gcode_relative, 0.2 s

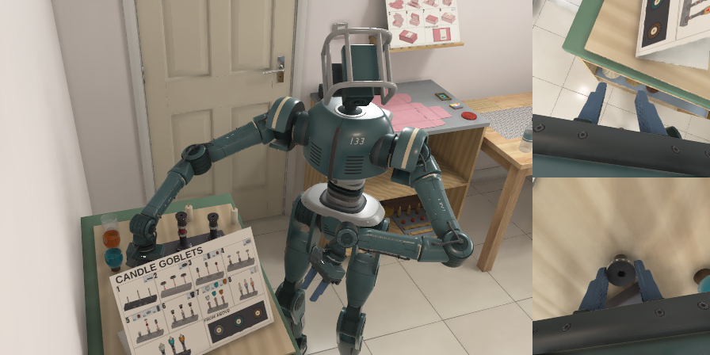R 567 -430 895, -1 -1 -100, 39 -92 1, 37. L 456 73 975, 40 -30 -86, -59 -81 1, 42. Base. Camera 1506 424 2115, -75 -36 -56, -45 89 3

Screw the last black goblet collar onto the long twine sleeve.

T1 G91 G1 X-2.9 Y-1.2 Z26.0 A0.5 B0.1 C-1.0 S26.8
